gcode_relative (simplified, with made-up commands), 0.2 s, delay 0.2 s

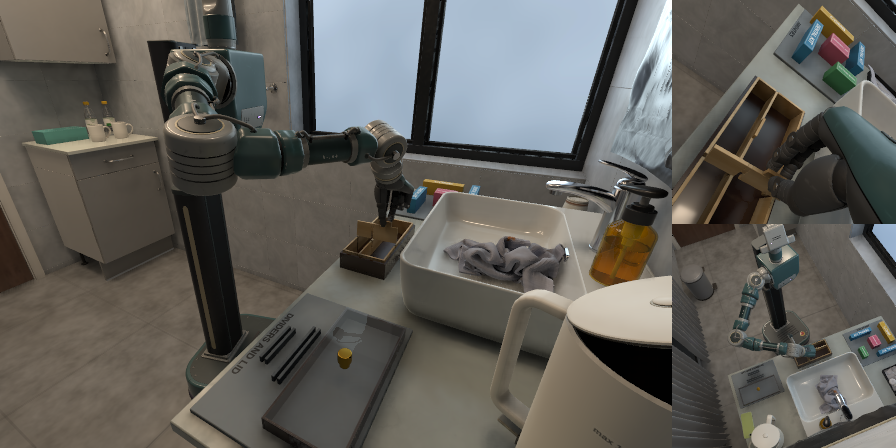R 506 -128 111, -2 -4 -100, 26 96 -5, 0, tips 15 39 124, 24 53 126, 6 53 125, -10 38 59, -21 40 53. Base. Camera 556 -849 426, -21 88 -42, 97 23 0

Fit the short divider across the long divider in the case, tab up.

G91 G1 X-1.4 Y0.6 Z-1.5 A2.4 B0.1 C-0.2 S0.2
